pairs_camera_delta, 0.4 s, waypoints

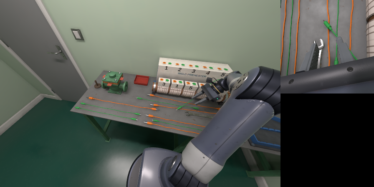R 372 47 630, -61 56 57, -5 -74 67, 38. Base. Head 12 48. Camera 1453, 0 -67 -74

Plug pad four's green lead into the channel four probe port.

position x=-29 y=+33 z=+51 rotation rx=-0.2 ry=-0.3 rz=+4.1 | base forward=+0 left=+0 turn_left=+0.0
